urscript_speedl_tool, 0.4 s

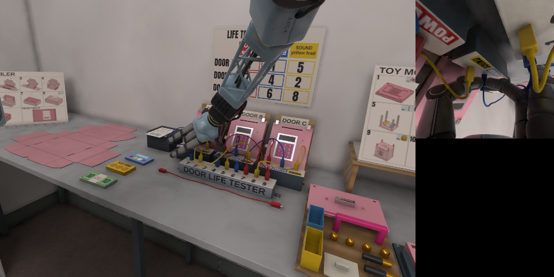R -25 330 856, -34 72 60, -87 0 -49, 4, tips 0 -16 159, 30 108 170, 0 12 161, -30 102 174. Base. Camera 402, 2 34 94, 100 -5 0

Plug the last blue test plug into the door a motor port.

speedl(in_tool([0.002, 0.001, 0.002, 0.00, 0.00, 0.00]), a=5)
rq_move(219)
set_thumb([0.000, -0.055, 0.023])
set_index([0.000, 0.040, -0.033])
set_middle([0.000, 0.079, 0.034])
set_ring([0.000, 0.037, -0.029])
set_base([0.000, 0.000, 0.000])
